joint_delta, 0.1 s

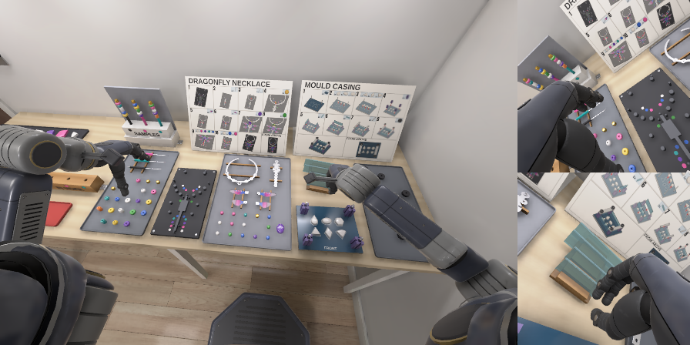R joints 58 52 -95 106 18 -76 54, 500 -204 88, 3 -8 -100, 99 -10 4, 10, tips 15 34 124, 24 59 125, 6 59 125, -10 40 66, -22 39 59. L joints 89 54 -62 119 58 -92 9, 404 369 230, 0 0 -100, -100 0 0, 96, tips 15 12 123, 21 -106 124, 4 -106 125, -13 -107 122, -28 -104 102. Torso joints 660. Base. Camera 107 7 663, 60 5 -80, 9 -100 0

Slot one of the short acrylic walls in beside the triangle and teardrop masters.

R424490560412499539523490t501509498i499495499m500496499r500500497l501501498 L500501501500501499500500 B500500500
